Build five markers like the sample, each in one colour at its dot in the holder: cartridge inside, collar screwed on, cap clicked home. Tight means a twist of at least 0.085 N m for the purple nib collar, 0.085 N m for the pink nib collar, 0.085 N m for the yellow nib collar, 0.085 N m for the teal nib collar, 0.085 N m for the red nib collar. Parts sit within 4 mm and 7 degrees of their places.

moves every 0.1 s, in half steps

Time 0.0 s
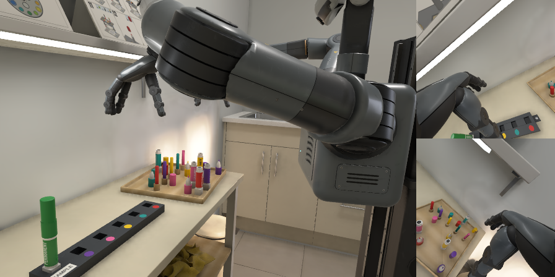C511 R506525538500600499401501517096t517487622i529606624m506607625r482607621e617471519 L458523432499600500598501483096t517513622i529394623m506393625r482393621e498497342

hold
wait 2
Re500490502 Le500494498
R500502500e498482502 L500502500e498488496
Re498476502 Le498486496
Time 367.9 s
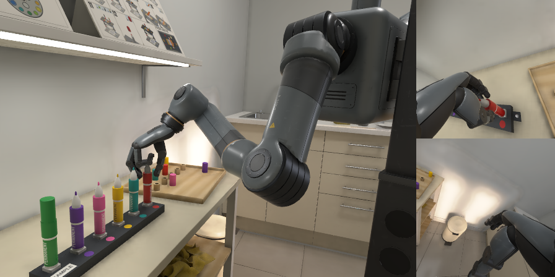C511 R613525575500600500430500572096t517487622i529606623m506607625r482607621e685436501 L462565442499600500598501522028t517476624i526431625m506431625r487459566e530542372

L498502502t500495500i500505500m500505500e492498497
Lt500495500m500505500
Lt500496500i500505500m500505500
Lt500501500i500505500m500505500
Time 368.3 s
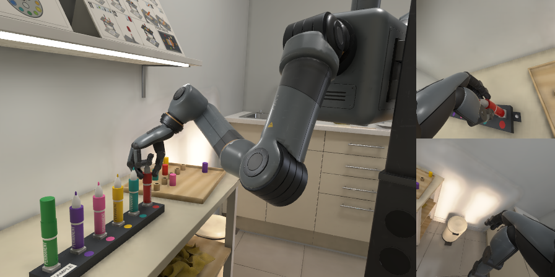C511 R613525575500600500430500572096t517487622i529606623m506607625r482607621e684437501 L462565442499600500598501522020t517472624i525436625m506436625r487459566e529542371

L500500500500504500500t500499500i500501500m500501500
L500500500500530500500t502486496i500505498m500505497r500500499
L500500500500560500500t503472490i499510496m500510495r500500497
L502500498500580500500t504466486i499515494m500515493
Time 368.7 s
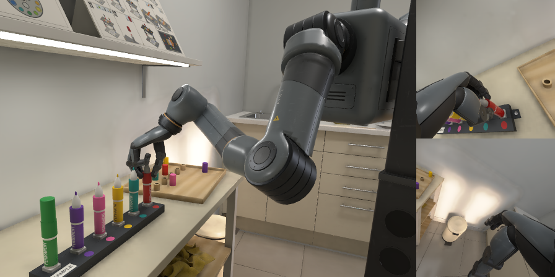C511 R613525575500600500430500572096t517487622i529606623m506607625r482607621e685437501 L462565443499600499600501491016t517469623i525437624m506437624r487459564e531538365

L502500498500590500500t503469487r500500497e505430422
L502500498500594500500i499516494r500500497
L502500500502596498500
L500500500502596498500r500500497
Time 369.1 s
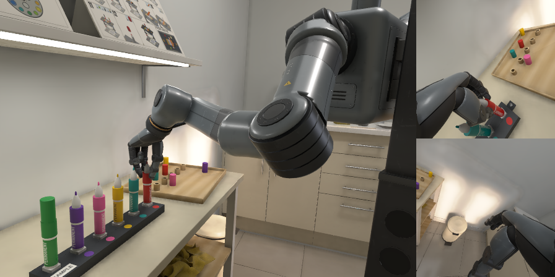C511 R613525575500600500430500572096t517487622i529606623m506607625r482607621e685436501 L463565442499600499570500428015t516469623i525437624m506437624r487459561e529522350

L500500498502594498500
L500500498502584498500m500516493r500499497
L500500498502570500500
L500500500500540500500
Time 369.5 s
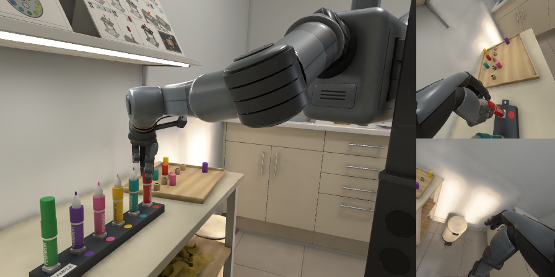C511 R613525575500600500430500572096t517487622i529606623m506607625r482607621e685436501 L463566442498600500520500402015t516469623i525437624m506437624r487458558e519505346

L500500500t505470487r500499499
L500500500500502498500
hold
hold
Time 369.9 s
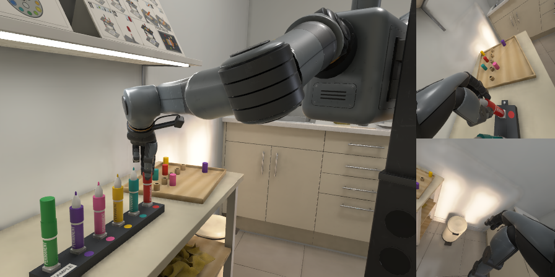C511 R613525575500600500430500572096t517487622i529606623m506607625r482607621e685436501 L463566442499600500517500402015t516469623i525437624m506437624r486458557e517504347

L500500498500510500500
L500500498500522500500
L500500500500528500500
L500500500500532500500
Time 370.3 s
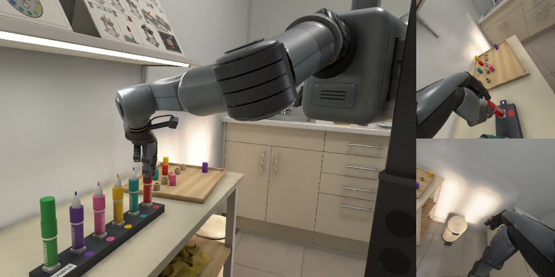C511 R613525575500600500430500572096t517487622i529606623m506607625r482607621e684436501 L463566442499600500501500400015t517469623i525437624m506437624r486458557e515504348

L500500500500530500500
L500500500500524500500
L500500500500514500500
L500500500
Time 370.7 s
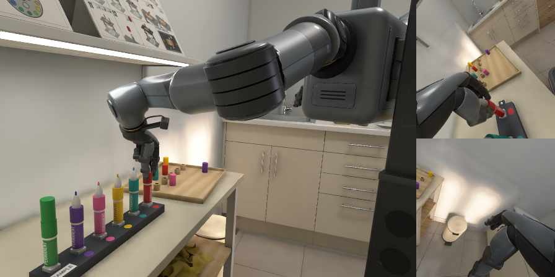C511 R613525575500600500430500572096t517487622i529606623m506607625r482607621e684436501 L463566442498600500486500401015t517469623i525437624m506437624r486458557e512504350

hold
hold
L500500500500510500500
L500500500500522500500
L500500500500528498500
